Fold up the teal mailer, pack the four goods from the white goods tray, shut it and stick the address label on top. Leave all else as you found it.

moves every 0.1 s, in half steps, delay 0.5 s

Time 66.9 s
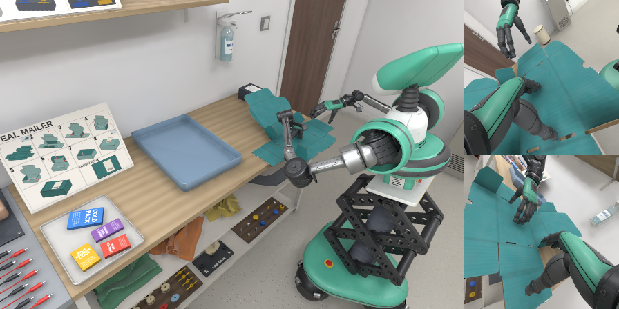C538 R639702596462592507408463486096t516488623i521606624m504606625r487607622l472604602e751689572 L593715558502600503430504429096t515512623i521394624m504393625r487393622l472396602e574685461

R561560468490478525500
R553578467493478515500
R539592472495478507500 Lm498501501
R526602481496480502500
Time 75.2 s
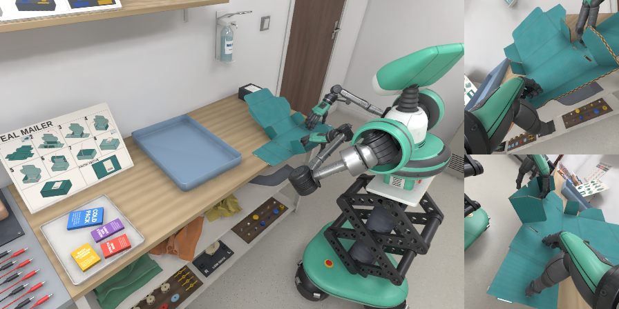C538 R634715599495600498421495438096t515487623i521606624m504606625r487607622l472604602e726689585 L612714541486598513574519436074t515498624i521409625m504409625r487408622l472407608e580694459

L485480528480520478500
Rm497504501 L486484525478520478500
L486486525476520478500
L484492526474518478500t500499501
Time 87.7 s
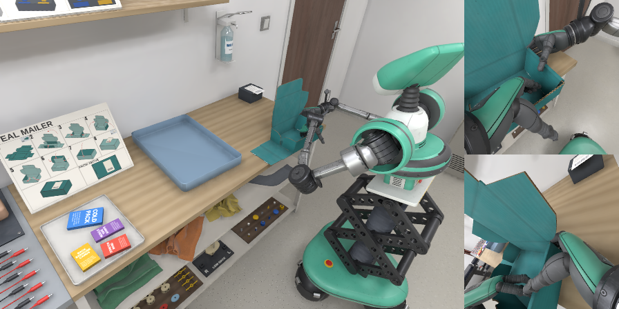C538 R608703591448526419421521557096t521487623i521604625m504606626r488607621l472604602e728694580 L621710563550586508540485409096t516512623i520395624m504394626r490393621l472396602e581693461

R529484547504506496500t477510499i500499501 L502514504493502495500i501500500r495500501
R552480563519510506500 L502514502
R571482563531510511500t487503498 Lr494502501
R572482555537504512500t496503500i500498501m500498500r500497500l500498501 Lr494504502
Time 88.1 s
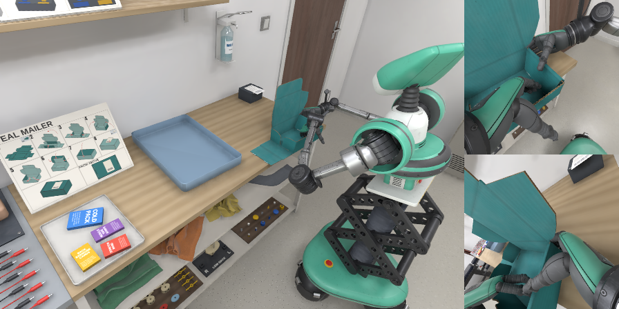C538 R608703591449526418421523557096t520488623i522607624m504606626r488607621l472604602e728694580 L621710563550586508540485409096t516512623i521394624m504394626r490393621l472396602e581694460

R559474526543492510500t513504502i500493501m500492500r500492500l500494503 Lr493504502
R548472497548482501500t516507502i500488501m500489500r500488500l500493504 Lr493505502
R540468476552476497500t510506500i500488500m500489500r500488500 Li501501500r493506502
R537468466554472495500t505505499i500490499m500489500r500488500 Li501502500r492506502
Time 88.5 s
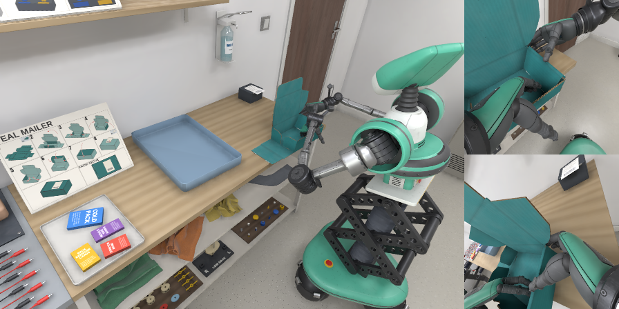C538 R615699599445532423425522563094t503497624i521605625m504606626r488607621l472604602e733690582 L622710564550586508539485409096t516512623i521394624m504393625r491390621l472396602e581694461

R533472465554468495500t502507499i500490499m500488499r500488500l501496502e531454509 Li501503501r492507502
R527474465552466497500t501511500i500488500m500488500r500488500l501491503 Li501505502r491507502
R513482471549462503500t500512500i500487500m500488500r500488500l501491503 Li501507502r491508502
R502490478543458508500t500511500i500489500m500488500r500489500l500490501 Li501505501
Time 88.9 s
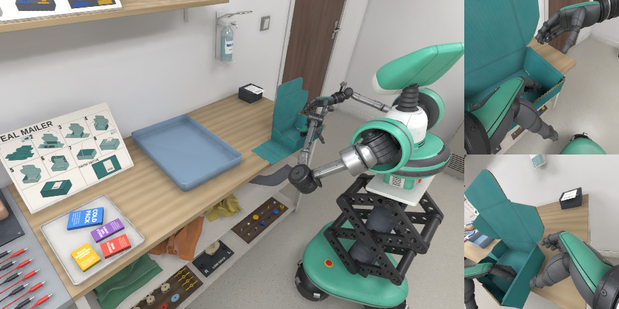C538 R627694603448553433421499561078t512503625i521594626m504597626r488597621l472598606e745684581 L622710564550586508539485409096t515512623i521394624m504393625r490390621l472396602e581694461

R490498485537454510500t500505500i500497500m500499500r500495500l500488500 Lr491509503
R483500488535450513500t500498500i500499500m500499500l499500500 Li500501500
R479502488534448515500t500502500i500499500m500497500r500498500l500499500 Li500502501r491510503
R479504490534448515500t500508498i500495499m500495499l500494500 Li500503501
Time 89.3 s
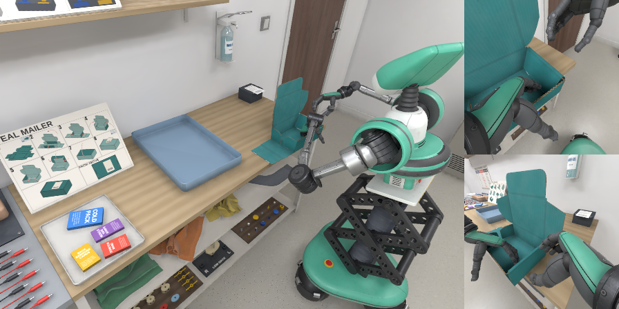C538 R634689596463577449409481538054t515512625i521581625m504583625r488582622l473591609e751675583 L622710564550586508539486409096t515512623i521397625m504393625r489391621l472396602e581694461

R479504490534448515500t500501500i500498500m500498500l500499500
R479504488534448515500t500504500i500498500m500499500l500497500 Lr491511503
R479506488531454513500t501511498i499495499m500496499l500497500
R475512490527462509500t500502500i500499500m500499500l500496499
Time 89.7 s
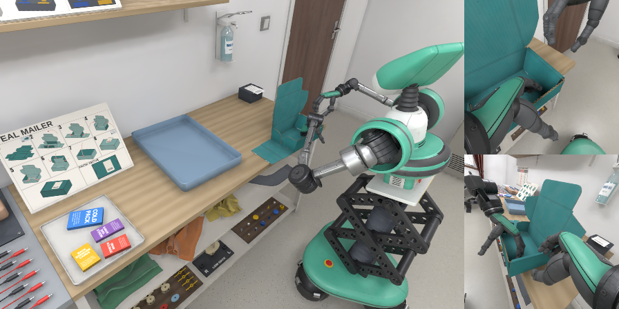C538 R633689593471587461405468499043t515518625i521574625m504577625r488575622l472583610e745679584 L622710564550586508538486409096t516512623i521401625m504393625r488391621l472396602e581694461

R469518495520474504500t500496500i500502500l500497500 Lr491511503
R461524496514486499500t499492501i500504501l500499500
R461530496509494493500 Lr492511502
R463536496509498489500 Li501501500
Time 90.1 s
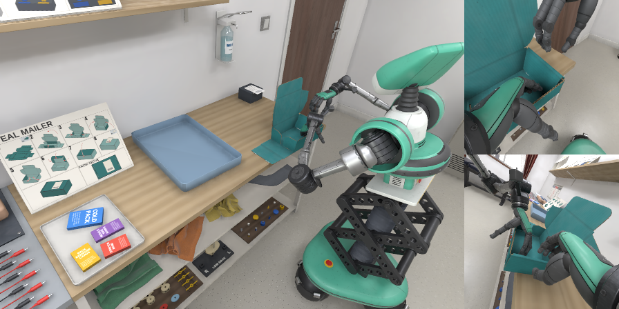C538 R629690591474592472417464457034t515523624i521571625m504573625r488573622l472579610e733683587 L622710564550586508538486409096t516512623i521403626m504393625r488391621l472396602e581694461

R474542497515500485500 Lr493510502
R481546494518502480500
R487550493518502478500
R489550493518500478500 Li501501501
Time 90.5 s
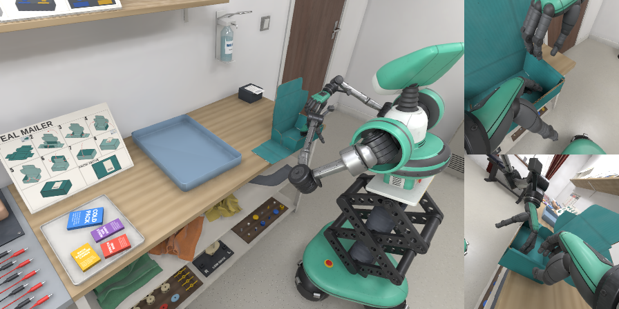C538 R622694590476595481427469439035t515522624i521572625m504572625r488573622l472575609e723684589 L622709564550586508538486409096t516512623i520403626m504393625r487393622l472396602e581694461

R494540497514500483500 Lr493509503
R496530498511500487500t500503500i500497500m500498500r500497500l500498500
R500518502t500505500i500495500m500495500r500495500l500496500 Lr494509503
R502508504i501500500m500500501l500496500 Li500495499
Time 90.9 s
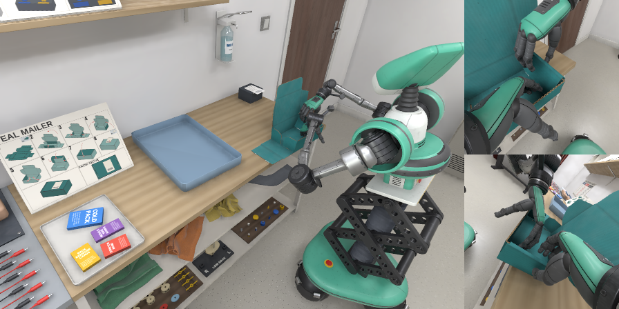C538 R618703589488599491424485437036t515522624i521572625m504572625r488573622l472575609e716684590 L622710564550586508538487409096t516512623i521404626m504393625r487394621l472396602e581694461

R505504506t500501500i500502500m500502500r500495500l500495500 Li500491498
R505502506t501509498i500495499m500498499r500499500l500496500 Li499491498r494509502
R505502506t502520494i499487497m500493498r500497499l500496500
R505502506500498498500t503528489i499482495m500490497r500495498 Li500497499
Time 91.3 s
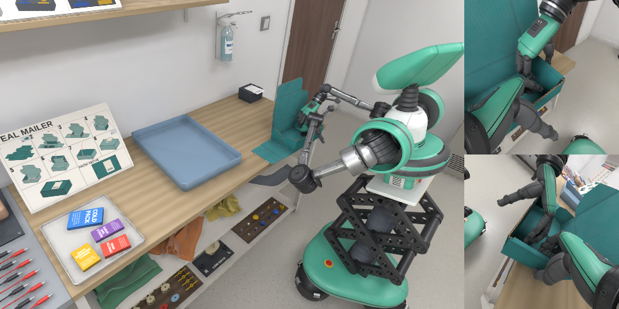C538 R617710589499600500423499436034t515523624i521571625m504572625r488571622l472574609e712684590 L622709564550586508538487409096t516512623i522404627m504393625r487393622l472396602e581694461

R502500504502496498500t502524491m500493498r500495498
R502500504504492498500i500484496m500492498l500498500
R502500504504490498500i500484495m500492498
R502500504504490496500t502522492i500483495m500491498l500497500 Lr495508502
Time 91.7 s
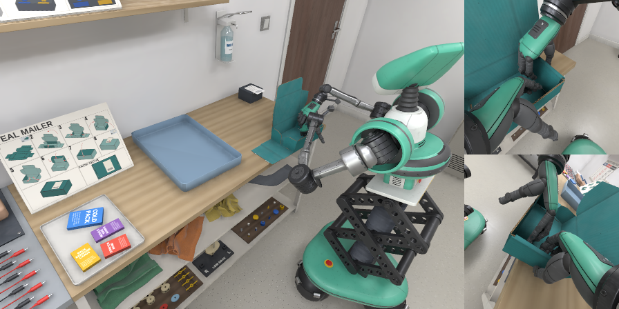C538 R618711589499600500423499436026t515529623i521569625m504570625r488569622l472568609e713684590 L622709564550586508538487409096t516512623i521396625m504393625r487393622l472396602e581694461

R502500504504490496500i499483495l500497500
R502498504504490496500
R502498502504488496500t501521492i500483495m501492498r500499501l500498500
R500500502504490496500
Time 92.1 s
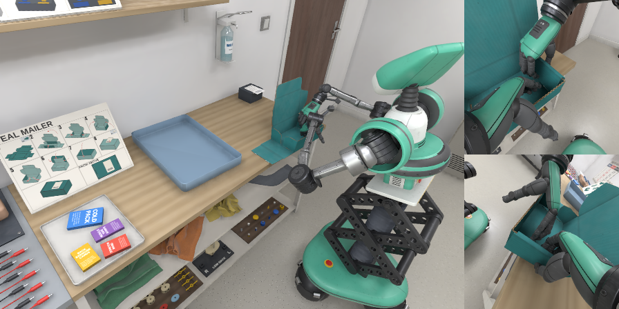C538 R618711590500600502426501433017t516534622i521566625m504566624r488566621l472566610e712684590 L622710564550586508538487409096t516512623i521394624m504393625r487393622l472396602e581694461

R500500502502494498500t500520491i500482494m501493498l501498500
Rt500520491i499483494m500494498r500498500l501497500
hold
R500498500
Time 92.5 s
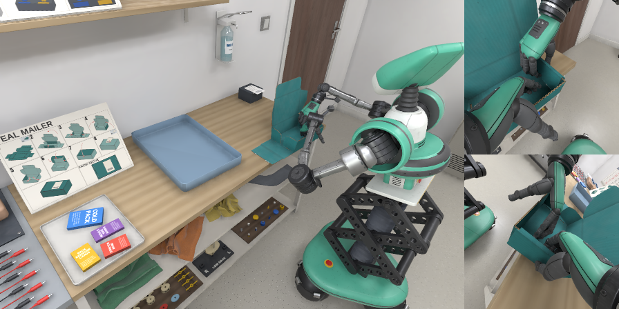C538 R619711591503600504431505428010t517538622i520563625m504563624r488564620l472562609e710683591 L622710564550586508539486409096t515512623i521394624m504393625r487393622l472396602e581694461

Rt499521490i499484494m500495498r500498500l500498500
hold
hold
Rt500521491i499483494m501494499r500498500 Lr494507503
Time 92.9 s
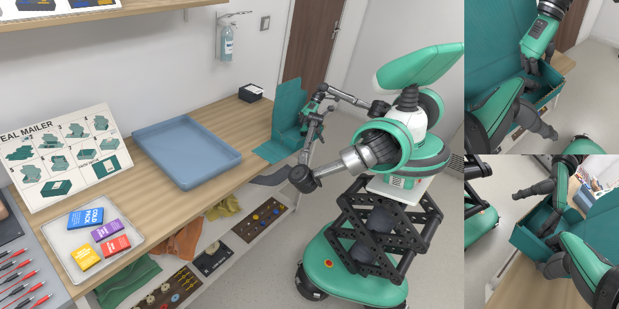C538 R619711591504600505434506425004t517540622i521560624m504559623r488562621l473560610e709682591 L622710564550586508539486409096t515512623i521394624m504393625r487394622l472396602e581694461

R500498500
hold
R500498500t499522490i499482493m500494497r500498499l500499500
hold
Lr495507501
hold
Rt499518493i500486495m500495498 L500506496
Rt498515494i500487495m500496498r500500501 L500482498492498497500
Rt497512495i500488496r500501501 L500456500490498503500
Rt497511496i500489496m501497499 L502430504491502513500r498501500
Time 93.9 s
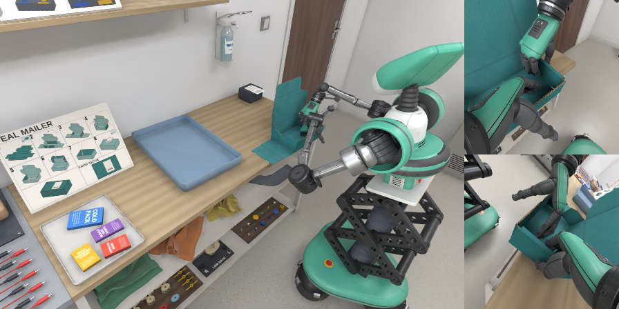C538 R619711591504600505434506425004t516540623i520559625m504558624r488557620l473557609e709682591 L622709564550586508539486409096t515512623i521394624m504393625r487394622l472396602e581694461

R500500498t497510496r500499500 L507422505490506523500r503495499
Rt497510496i500490496m501498499r500499500 L511424507489506529500r504494499
Rt497509496i500491497m500498499 L520440516485504532500r502495499
L531460527481502528500r502498499
Ri499492497 L542480536478500524500e523442594
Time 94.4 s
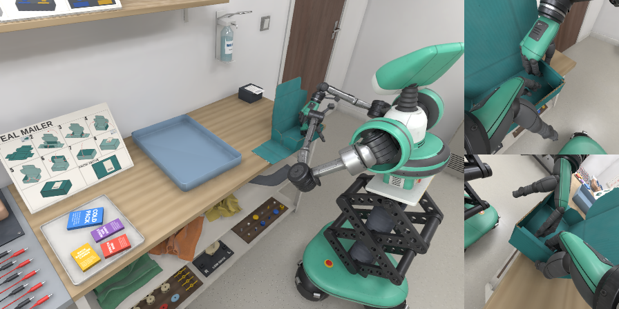C538 R619711591504600505434506425004t516539623i521559625m504558624r488558621l473556609e709682591 L622706564549587506539483410096t515512623i521394624m504393626r483399623l471396602e580692463

Rt497509497 L544494540480498520500m501500500r501500500e525436586
L533506533483498516500e520446560
L518518518491498509500m502495499e509468527
L507526505m501495498e498488502
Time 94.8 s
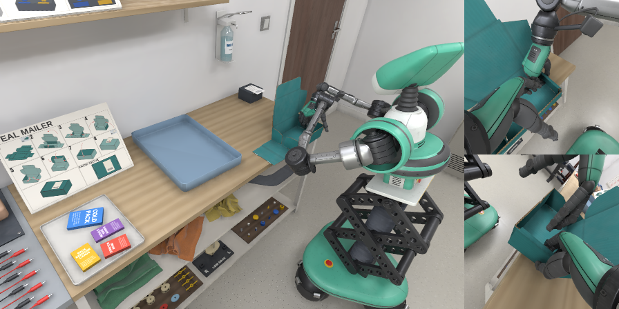C538 R619711591504600505434506425005t516538623i521558625m505558624r488557621l473556609e709682591 L623691565532595497540484410096t516512623i521394624m504393626r487394622l472396602e578682479

R499498494502498500500 L502530500m501495498r501496499e491498493
Ri500493498 L500530498e491498491
L500532498m500496499r500497499e491500491
L500532498m500496499e493502493
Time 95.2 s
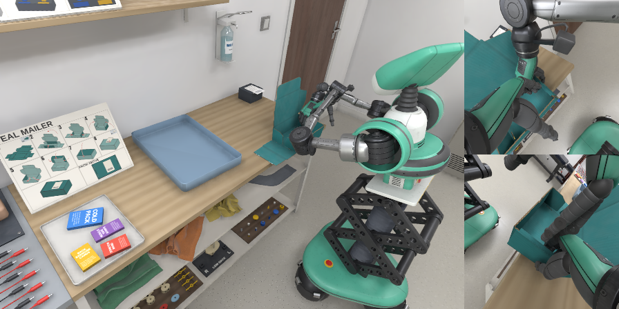C538 R619711592504600505433506426005t515538623i520558625m504558624r488557621l473556609e709683591 L631689571518597483544477413096t516512623i521394624m504397626r487396622l472396602e583670496

Lr500498499
L496528500489502495500
Rt500510497m500499500 Li501502501m500499500
hold
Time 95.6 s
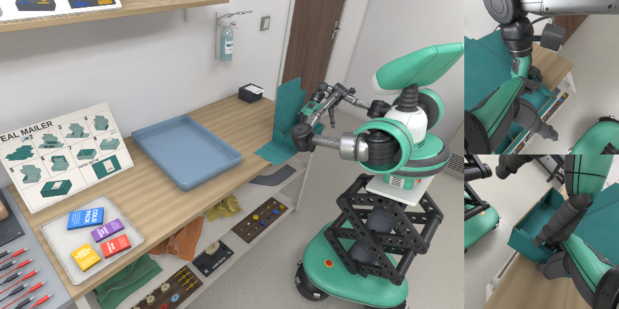C538 R619711592505600504434506426005t515538623i520558625m504558624r488557621l473556609e708682591 L632693572515598485545479413096t516512623i521394624m505394625r488394622l472396602e582667496

hold
L496530500i501503501m499500500
L496534500i502503501
L496538498m500501500
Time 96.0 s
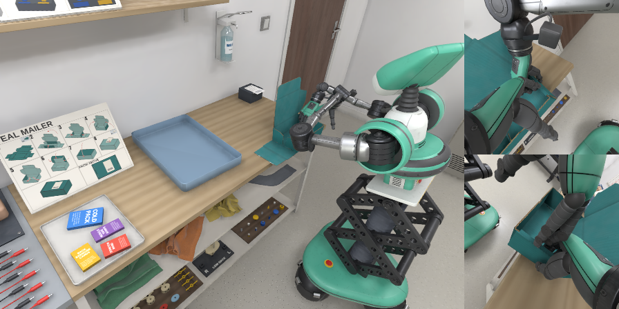C538 R619711591504600505434506425006t513537623i520558625m504558624r488557621l473556609e709682591 L633694572514598488545483412096t515512623i520393624m504392625r487393622l472396602e581666495

Rt501510496 L496542498
L496544498i502504502
Rt502511496 L496548498i503505502
Lr501498499
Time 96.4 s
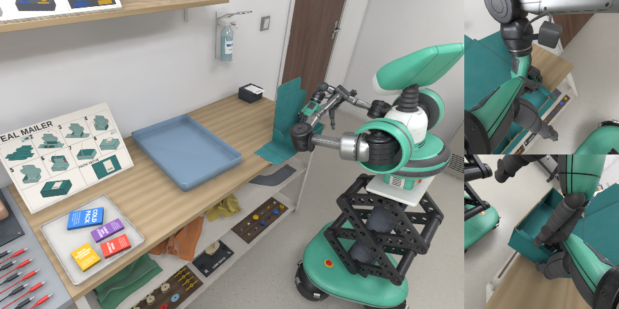C538 R619711591504600505434506425006t513537623i521558625m504558625r488557621l473556609e709682591 L633694572514598488545483412096t515512623i520393624m504392625r487393622l472396602e581666495

Li503505502
Li502506502
Rt503512497
Lm500501500
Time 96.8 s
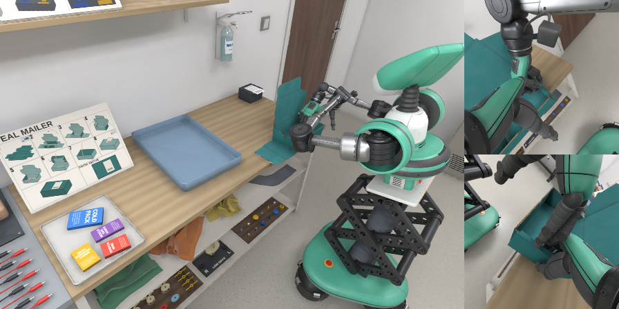C538 R619711591504600505434507425006t513537623i520557625m504558625r488557621l473556609e709682591 L633694571513599491545486412096t515512623i520392623m504393625r487393622l472396602e581667495

Li500506502
hold
Li500506502
L496540498r500497499
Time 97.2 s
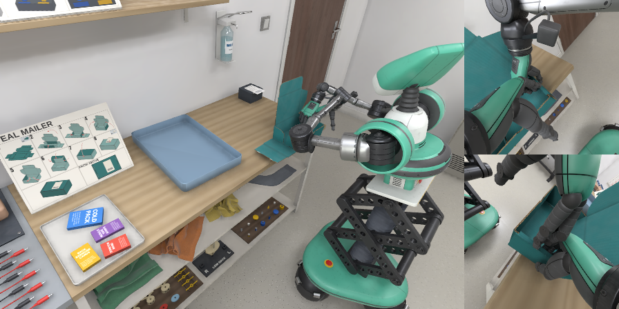C538 R620711591504600505434507426006t513537623i521557625m504558625r488557621l473556609e709682591 L633695572513599492545487412096t515512623i522393624m504393625r488394622l472396602e581667494

Rt503511496 L497520506479496492500i501506502m499499500
Rt502509497i500495498 L495498513479494492500e510478521
Rt500503499i500498499 L491478513483494492500e502454520
Rt499499500i499500500m500501500r500501500l500501500 L489462507490498497500e493444511
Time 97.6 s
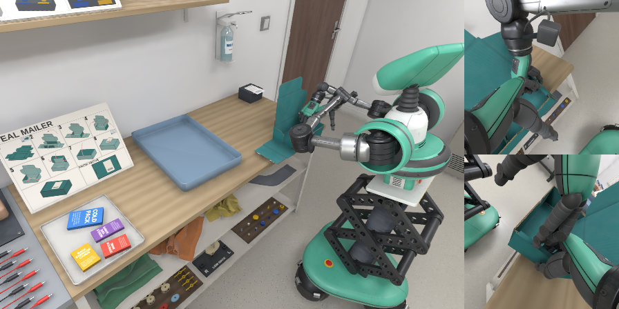C538 R619711591504600505434507426006t514537624i521557625m504558625r488557621l473556609e709682591 L633695572513599492545487412096t515512623i521394624m504394625r488394622l472396602e581667494

Rt499498500i500501500m500501500r500501500l500502500 L476456484499510506500i501497499m499496499e479456488
R504494496i500500499l500501500 L464462461507522513500t500499501i500497499m500500499r499499499l500501501e462474458
R504466502499504508500t500499500i500501500m500501500r500501500l500501500 L444474441515530515500t499493501i499502498m500506499r499507500l500505503e442492419
R503432508491508513500t500496500i500504500m500504500r500504500l500504500 L431480432523532514500t499489502i499506499m500511500r500511500l500509505e433504386
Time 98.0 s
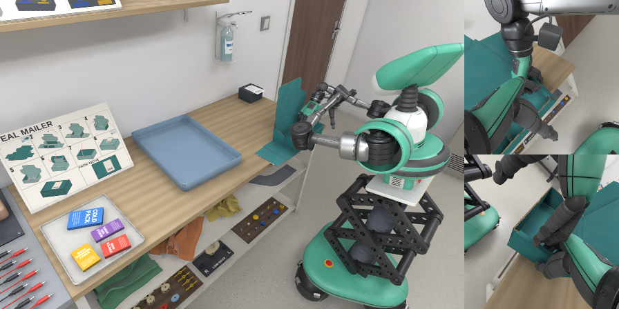C538 R619711591505600504434506426006t515537624i521558625m504558625r488558621l473556609e708683591 L633693573514598487548482414096t515512623i521399626m504396626r488395622l472396602e581666496

R503422506489514511500t500490500i500511500m500510500r500509500l500512500 L425486431527532509500t500486501m500512500r500512500l500510505e436512364
R500426498491520509500t501485500i500515500m500515500r500512500l500514500 L425490435529530507500i500508499m500512500r500512500l500510504
R498446482496530502500t501482500i500517500m500517500r500515501l500519500 L426494443527524505500i500503500m500510500r500511500l500509503
R495464466501540494500t501481500i500517500m500518500r500518501l499521500 L429496453526520503500t500496499i500504500m500505500r500505500l500504501
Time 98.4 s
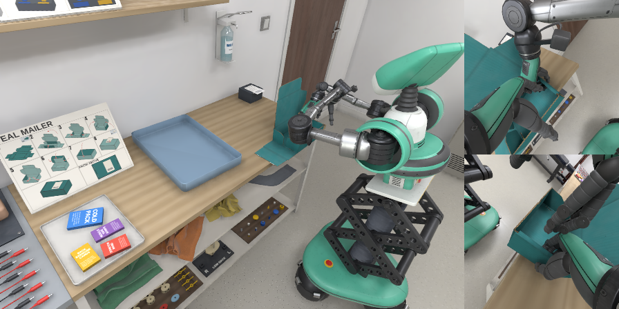C538 R619710591504600504434506425009t514535624i521559625m504559625r488559621l473558610e708682591 L627686568507599488541487410096t515512623i522402627m504396625r488394621l472396603e577657494

R492478455505548489500t500481500i500518500m500518500r500515501l500517499 L432498458526518503500t500501500m500501500r500504500l500503500
R489484451507550487500t500482500i500516500m500519500r500519500l501513497e499488506 L434498460526518503500t500495500i500506500m500501500
R489490449507552487500t501485501i500517500m500518500r500520499l501513494 L436498466528514503500t500497500i500503500m500502500
R489496451505554487500t501486499m500515500r500520499 L439498472530508501500
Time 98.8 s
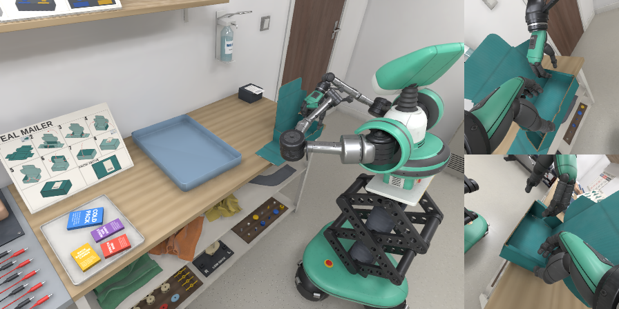C538 R619694591497600498425496434033t514524624i521572625m504571625r488569621l473570610e711680593 L611683556499600508520508402070t515496625i521411625m504411625r488409621l472409609e565658468

R489504451503554490500t500490498r500512499l500508496 L444496479530504501500i500501500
R489512453501554494500i500504499l499506497 L446496485530500501500t500494500i500504500m500502500
R489520453502554496500l499506497 L449496489532498501500t500501500i500500499m500501500
R489526453500552496500 L449496489532498501500t500495500i500502500m500501500
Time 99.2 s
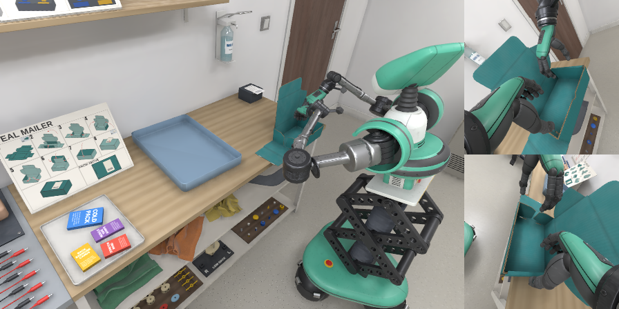C538 R618690582505600501408505462079t515501624i521594625m504595625r487591623l473591609e712678594 L597682548498596527507527404064t515494625i521415626m504414625r488415621l472413609e563659439

R490534459500546498500l499505497 L449496489532496503500t500501500i500497500m500499500
R493546467500538498500 L453496491530496501500
R498564480500522498500 L473498495520500500500i500498500
R499576492 L488500499
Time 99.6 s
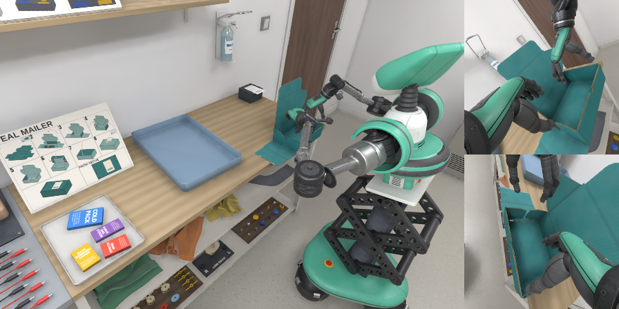C538 R616691572511599500401511500096t515489623i521604625m504606625r487607622l473599605e708678593 L585681545497588547504547412058t515490625i521418626m504416625r488415621l472413609e569656419

R502574500500502500500 L479500512
R502562502 L462500522
R500546500 L452500527
R500536500 L450502525
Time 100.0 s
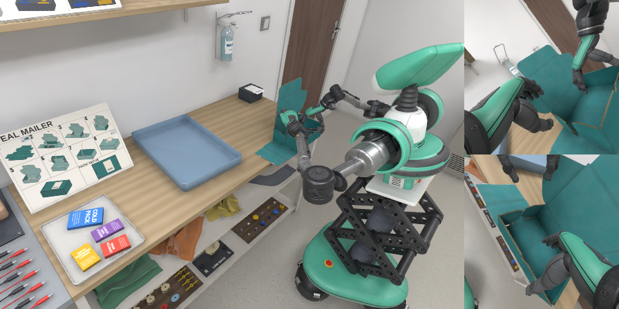C538 R614699564513599496406513530096t515488623i521606624m504606625r487607621l473602604e703682591 L576679543496576565505565425059t515490625i521416625m504416625r488415621l472413609e574654410

R502532500 L450504527498502500500
Rm501503502 L451504529498504500500l501500500
L456504526498504500500e487484527
L468504519500506500500r499499500e492510519
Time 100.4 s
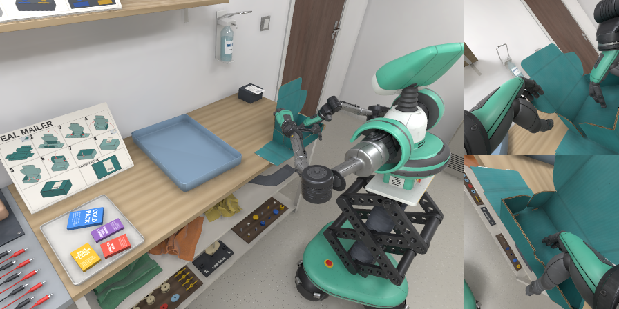C538 R614713564512599496406513532096t515488623i521606624m504605625r487607621l473602604e707687588 L570679546496575566505567426059t515490625i521416625m504416625r488415621l472413609e573654411

Rm501505503 L477504514500508500500
L479504514500510500500r499498500
Rt501500500m501506503 L478502520500512500500
L479504530500514500500
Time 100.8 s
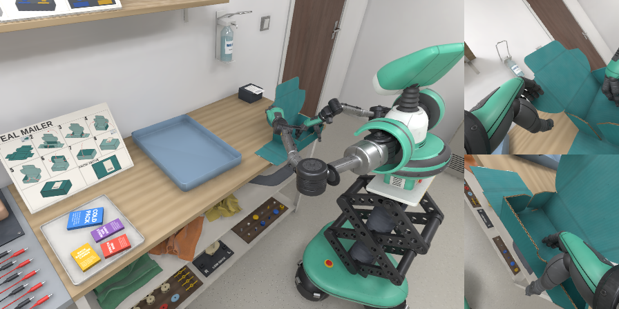C538 R614714564508600498406508532096t515488623i521606624m503604624r487607621l473602604e709688587 L561679551497575566503566425059t515490625i521416625m504416625r488416621l472413609e569652417

Rt500500501m502507502 L481502528502514500500
Rm502508501 L488502517
Rm502509501
Rm502510500 Lr500498501
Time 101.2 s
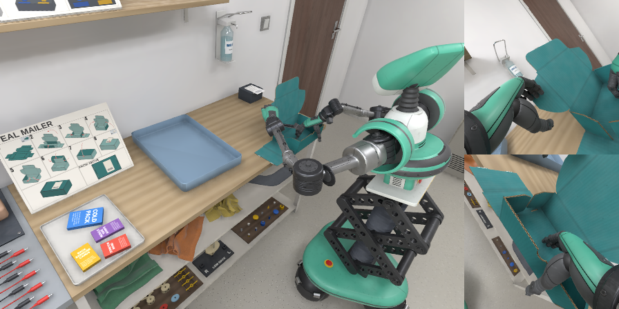C538 R614713564507600499406507533096t515488623i521606624m503603625r487607621l473602604e709688587 L557680554501575566499566425059t515490625i521416625m504416625r487416621l473413609e568656421

R502528500
Rm502510500
Rm501510499
Rm501511499 Lr501497500
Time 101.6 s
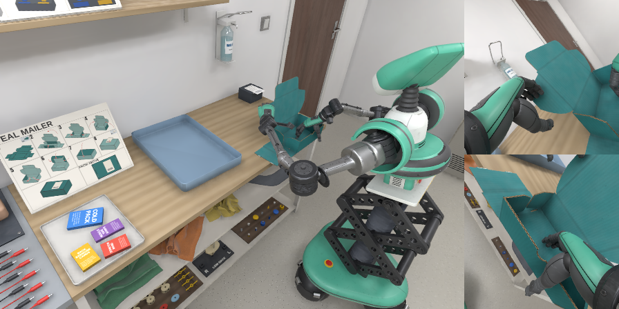C538 R614713564507600499406507533096t515487623i521606624m504603626r487607621l473602603e709688587 L554680558506575566493567426059t515490625i521416625m504416625r487416621l473413609e567662427

hold
Le502512504
Rm502511499 Le507528505
Rm502512499 L496504504e511540507
Lr500498499e513546509
Le515550513
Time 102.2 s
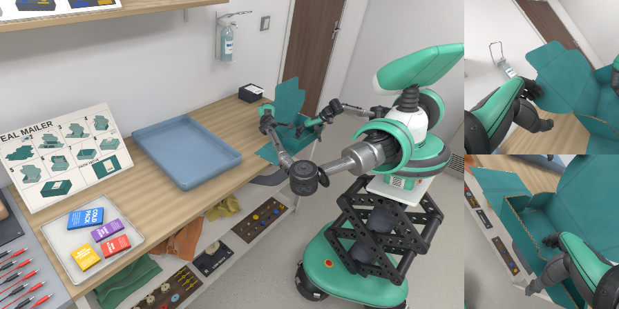C538 R614713564507600499406507533096t515488623i521606624m504605625r487607621l473602603e709688587 L554680558505574567493567426060t515490625i521416625m504416625r487415622l473413609e567662427

L496504504e517554514
Rm502512499 Lr499498500e520556518
Le524560524
Rm502513499 L497504506e529562529
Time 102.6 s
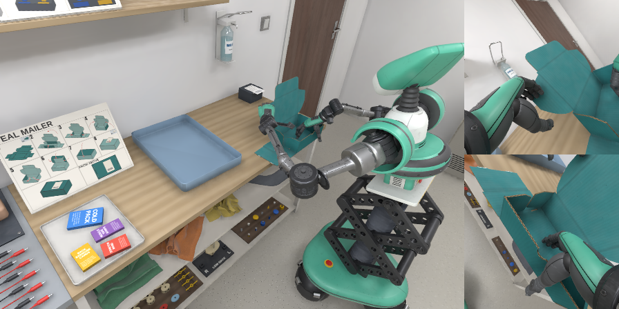C538 R614713564507600499406507533096t515488623i521606624m504605625r487607621l473602603e709688587 L554680558505574567493567426060t515490625i521416625m504416625r488415622l473413609e568667428

Le529558533
L495506511r500499501
L496506517
L496506522r500500501
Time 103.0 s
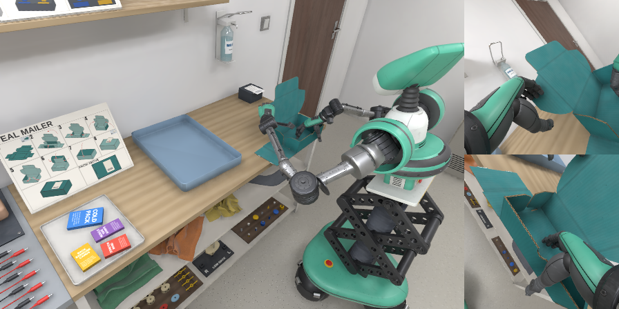C538 R614713564507600499406507533096t515488623i521606624m504605625r487607621l473602603e709688587 L555680558505574567493567426060t515490625i521416625m504416625r488415621l473413609e572678430

Rm501510500 L499506514
L506502477498494498500
L514500440498488500500
Rm501499502 L524500415500484500500e526480395
